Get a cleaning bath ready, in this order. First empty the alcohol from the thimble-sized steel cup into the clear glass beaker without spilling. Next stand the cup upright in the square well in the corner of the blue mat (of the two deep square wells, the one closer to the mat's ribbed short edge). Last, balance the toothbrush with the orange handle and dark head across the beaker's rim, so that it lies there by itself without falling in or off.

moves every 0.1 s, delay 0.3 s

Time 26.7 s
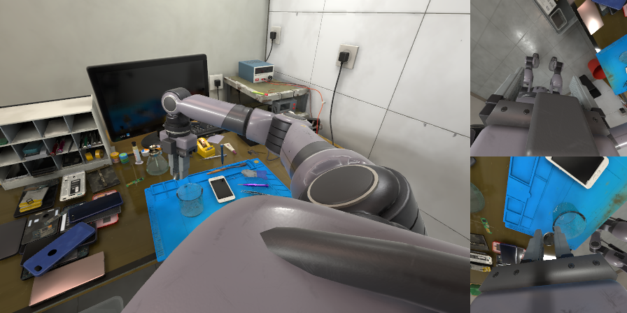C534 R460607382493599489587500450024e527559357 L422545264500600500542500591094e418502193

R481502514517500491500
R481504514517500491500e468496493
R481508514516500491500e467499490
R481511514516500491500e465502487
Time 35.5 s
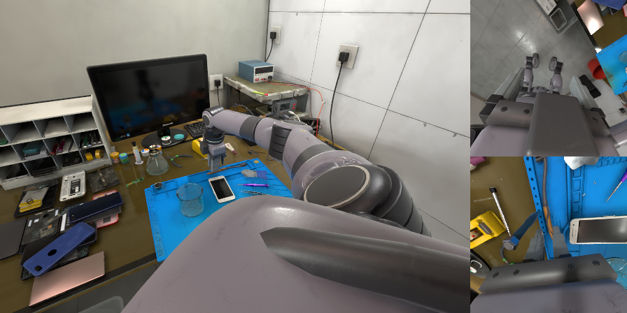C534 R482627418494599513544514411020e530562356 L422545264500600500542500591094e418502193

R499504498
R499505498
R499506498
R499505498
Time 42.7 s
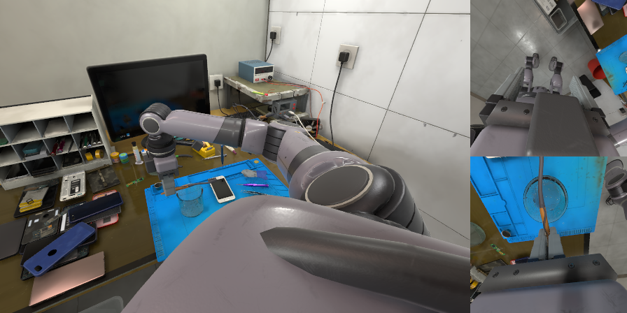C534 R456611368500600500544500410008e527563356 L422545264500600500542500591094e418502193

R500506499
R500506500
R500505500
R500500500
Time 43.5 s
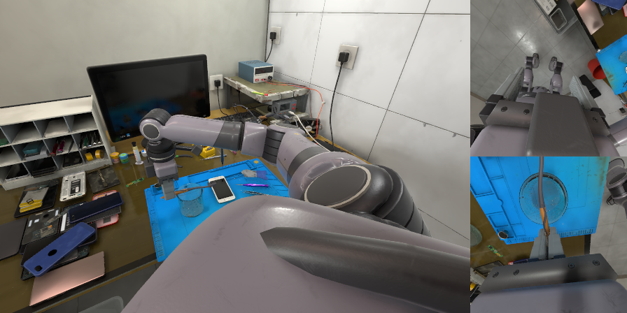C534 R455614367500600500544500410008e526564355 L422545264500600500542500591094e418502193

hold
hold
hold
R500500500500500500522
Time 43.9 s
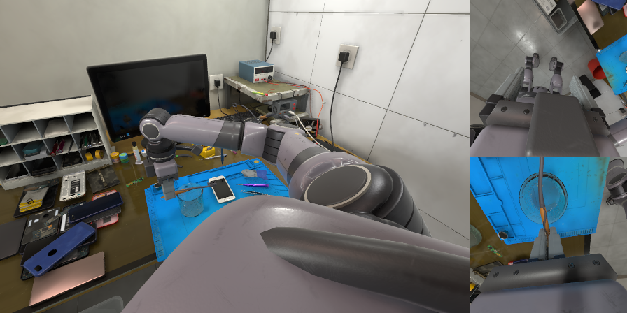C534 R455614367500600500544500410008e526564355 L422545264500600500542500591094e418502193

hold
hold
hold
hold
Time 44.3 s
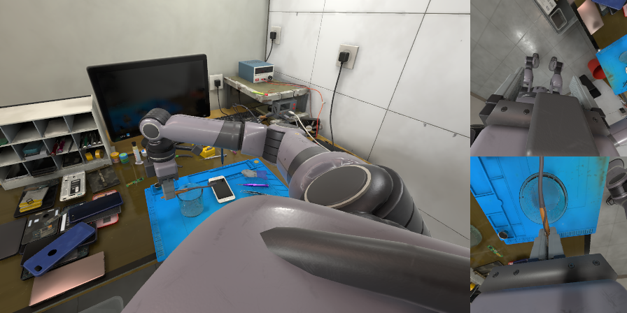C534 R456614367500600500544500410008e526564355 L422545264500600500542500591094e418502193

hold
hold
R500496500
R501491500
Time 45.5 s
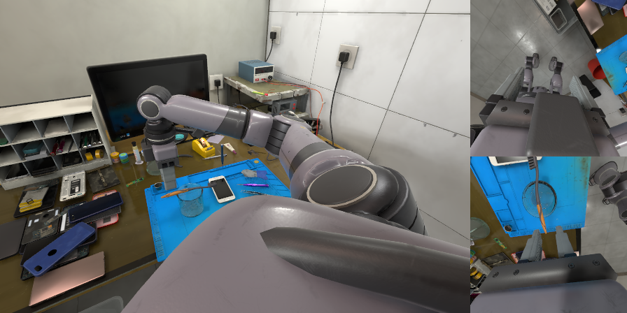C534 R458600365499600500544500410030e529559356 L422545264500600500542500591094e418502193

R505495494
hold
hold
R500500500
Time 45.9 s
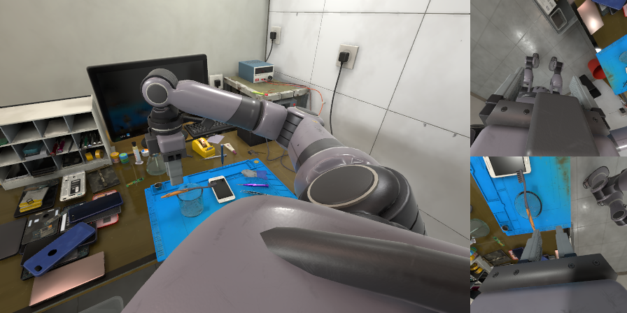C534 R465589357500600500544500410030e534556357 L422545264500600500542500591094e418502193

hold
hold
hold
hold
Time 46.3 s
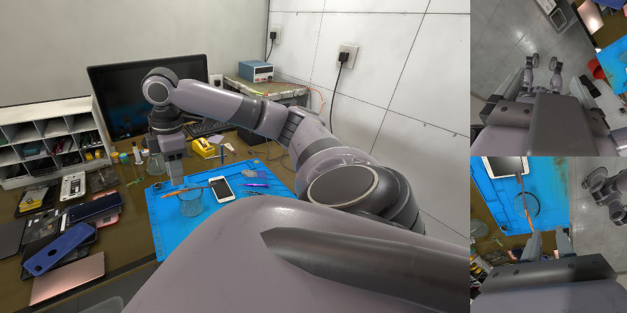C534 R466589356500600500544500410030e534556357 L422545264500600500542500591094e418502193

hold
hold
hold
hold
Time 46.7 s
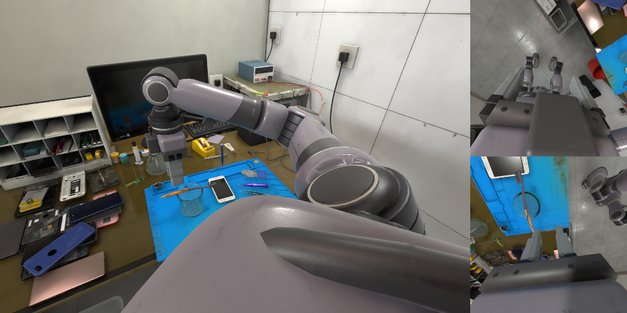C534 R466589356500600500544500410030e534556357 L422545264500600500542500591094e418502193

hold
hold
hold
hold
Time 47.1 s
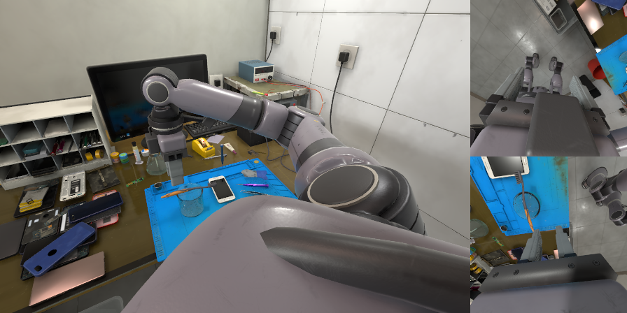C534 R465589356500600500544500410030e534556357 L422545264500600500542500591094e418502193

hold
hold
hold
hold
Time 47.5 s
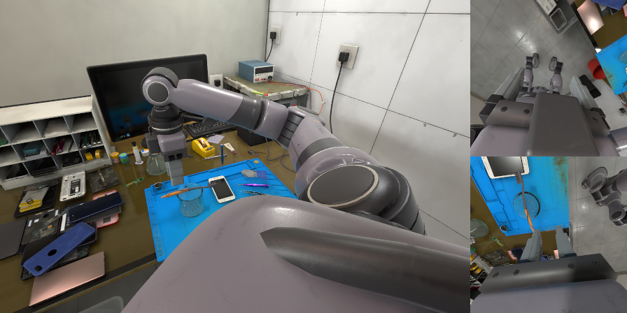C534 R465589356500600500544500410030e534556357 L422545264500600500542500591094e418502193

hold
hold
hold
hold
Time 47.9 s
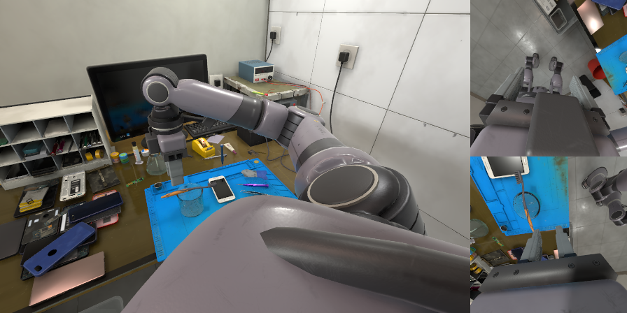C534 R465589356500600500544500410030e534556357 L422545264500600500542500591094e418502193

hold
hold
hold
hold
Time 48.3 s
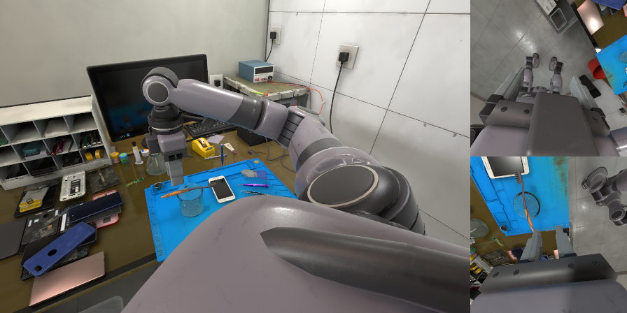C534 R465589356500600500544500410030e534556357 L422545264500600500542500591094e418502193

hold
hold
hold
hold
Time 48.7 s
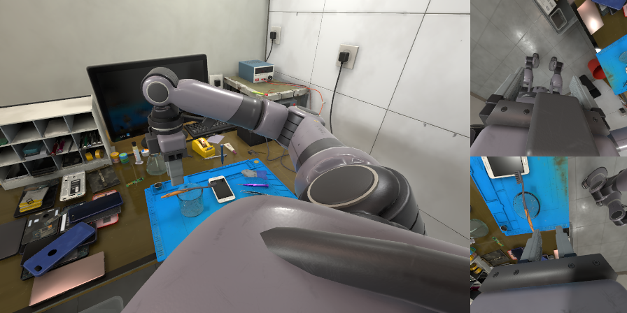C534 R465589356500600500544500410030e534556357 L422545264500600500542500591094e418502193

hold
hold
hold
hold
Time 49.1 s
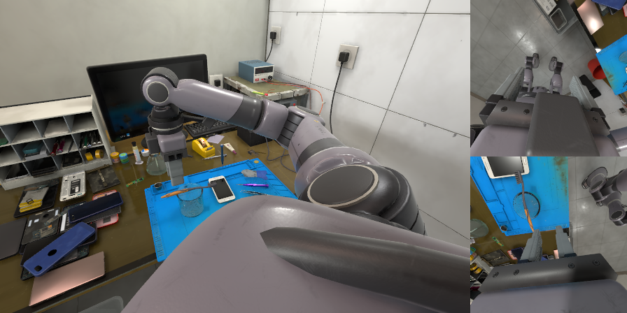C534 R465589356500600500544500410030e534556357 L422545264500600500542500591094e418502193

hold
hold
hold
hold
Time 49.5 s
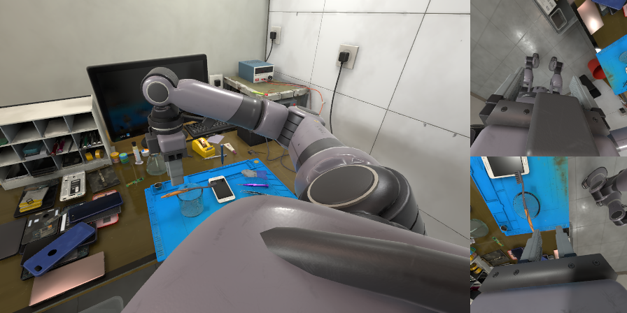C534 R465589356500600500544500410030e534556357 L422545264500600500542500591094e418502193

hold
hold
hold
hold
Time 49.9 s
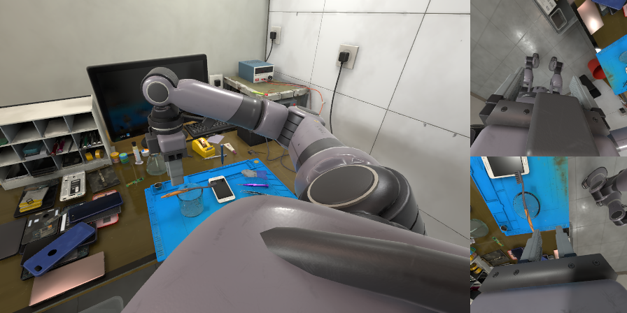C534 R465589356500600500544500410030e534556357 L422545264500600500542500591094e418502193

hold
hold
hold
hold
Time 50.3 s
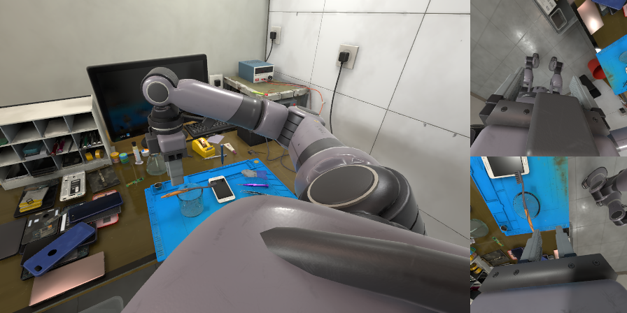C534 R465589356500600500544500410030e534556357 L422545264500600500542500591094e418502193

hold
hold
hold
hold
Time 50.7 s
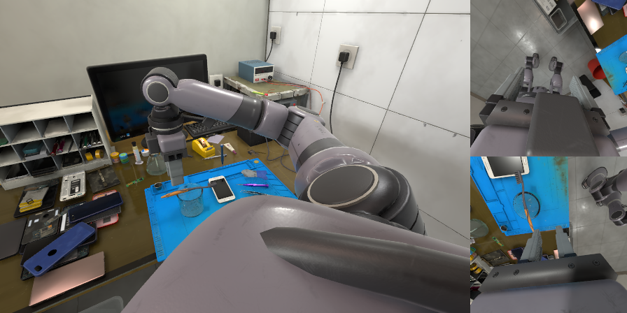C534 R465589356500600500544500410030e534556357 L422545264500600500542500591094e418502193

hold
hold
hold
hold
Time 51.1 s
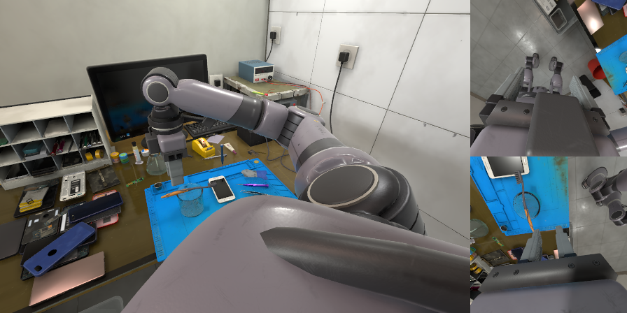C534 R465589356500600500544500410030e534556357 L422545264500600500542500591094e418502193

hold
hold
hold
hold
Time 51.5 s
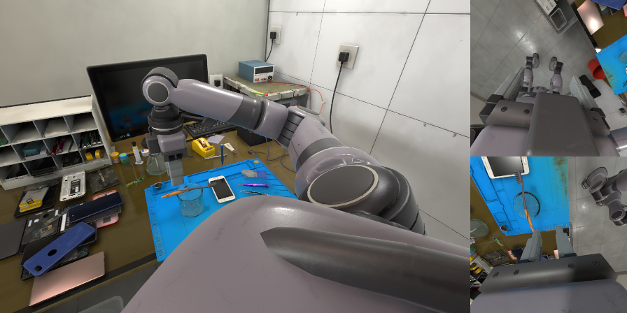C534 R465589356500600500544500410030e534556357 L422545264500600500542500591094e418502193

hold
hold
hold
hold
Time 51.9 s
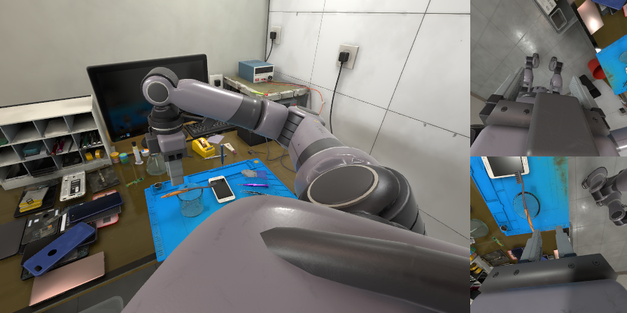C534 R465589356500600500544500410030e534556357 L422545264500600500542500591094e418502193

hold
hold
hold
hold
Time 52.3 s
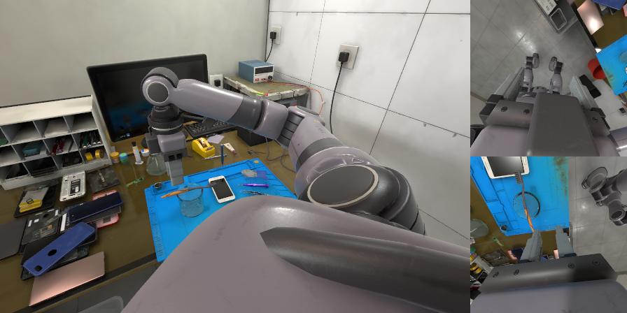C534 R465589356500600500544500410030e534556357 L422545264500600500542500591094e418502193

hold
hold
hold
hold
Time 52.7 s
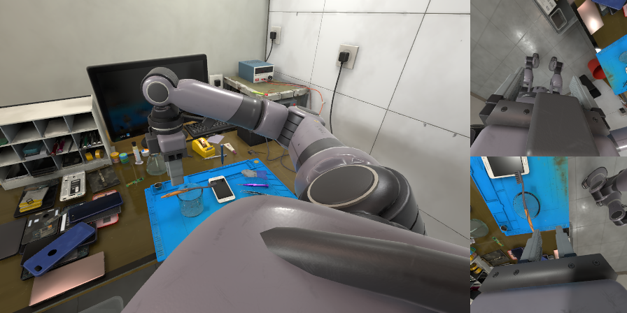C534 R465589356500600500544500410030e534556357 L422545264500600500542500591094e418502193

hold
hold
hold
hold
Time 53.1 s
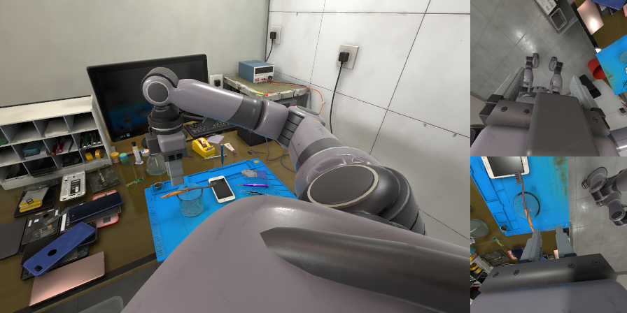C534 R465589356500600500544500410030e534556357 L422545264500600500542500591094e418502193

hold
hold
hold
hold
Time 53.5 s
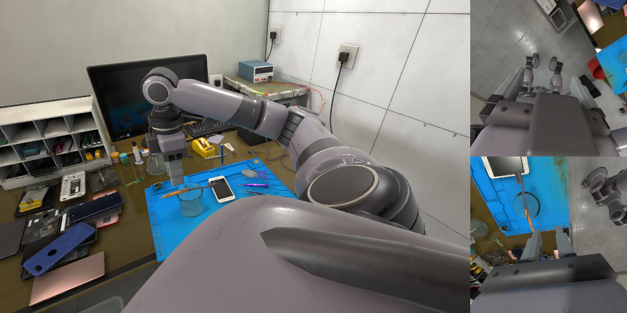C534 R465589356500600500544500410030e534556357 L422545264500600500542500591094e418502193

hold
hold
hold
hold
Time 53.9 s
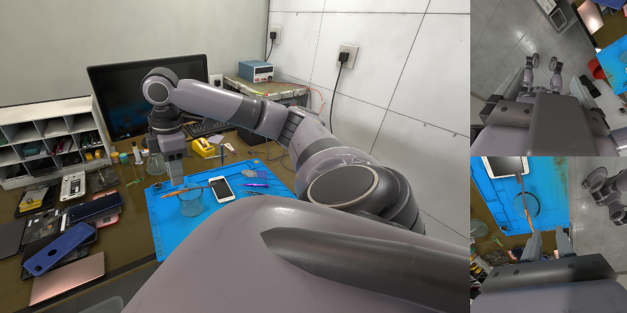C534 R465589356500600500544500410030e534556357 L422545264500600500542500591094e418502193

hold
hold
hold
hold
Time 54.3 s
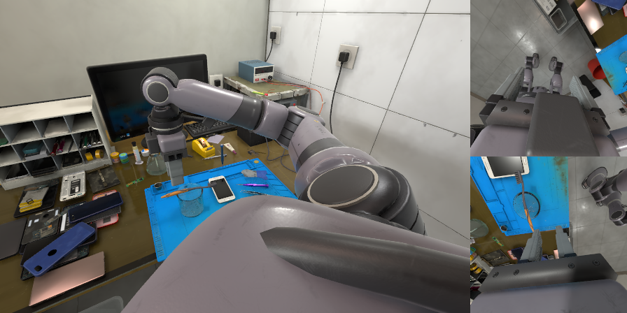C534 R465589356500600500544500410030e534556357 L422545264500600500542500591094e418502193

hold
hold
hold
hold
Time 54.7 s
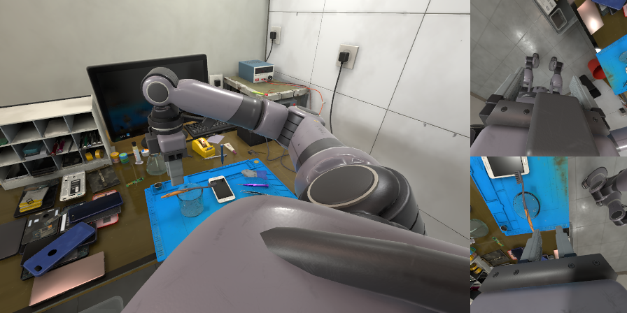C534 R465589356500600500544500410030e534556357 L422545264500600500542500591094e418502193

hold
hold
hold
hold
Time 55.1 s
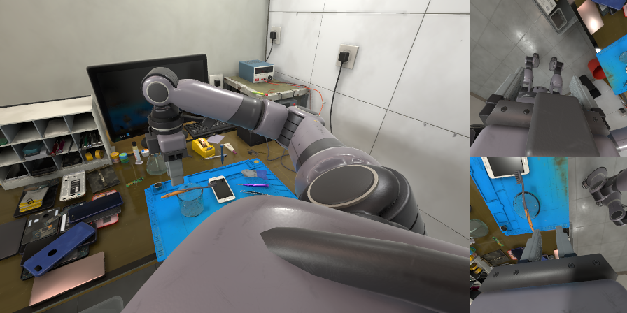C534 R465589356500600500544500410030e534556357 L422545264500600500542500591094e418502193

hold
hold
hold
hold
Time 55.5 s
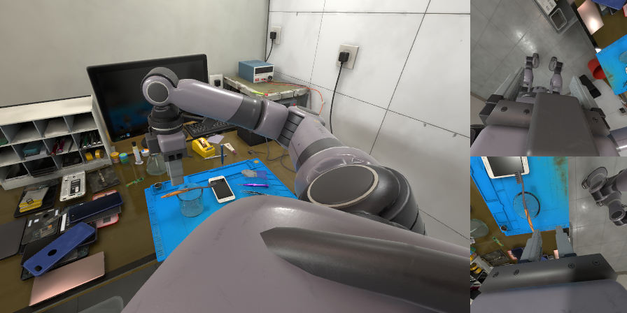C534 R465589356500600500544500410030e534556357 L422545264500600500542500591094e418502193

hold
hold
hold
hold
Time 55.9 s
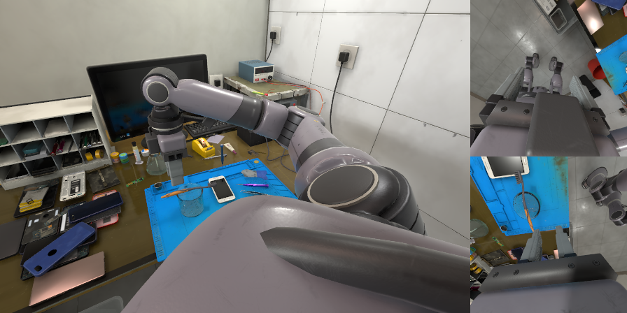C534 R465589356500600500544500410030e534556357 L422545264500600500542500591094e418502193

done
